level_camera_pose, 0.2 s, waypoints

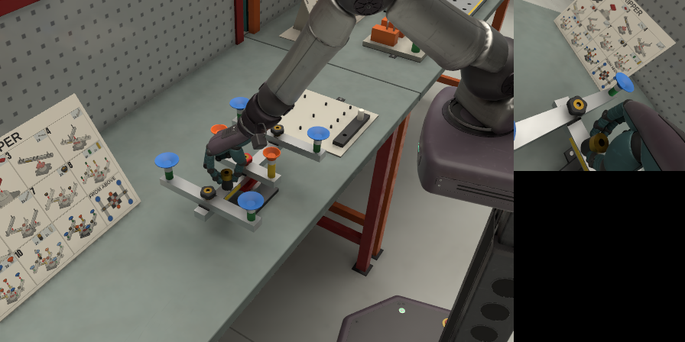R -74 795 903, 1 100 -1, -100 1 9, 17, tips 16 27 124, 24 59 125, 7 60 124, -10 43 56, -22 42 51. Base. Camera 909, 0 65 76, 100 0 0
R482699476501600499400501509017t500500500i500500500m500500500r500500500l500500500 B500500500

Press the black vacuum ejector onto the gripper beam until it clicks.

R482701476502600499400502509003t504538483i496482493m498484493r500499500
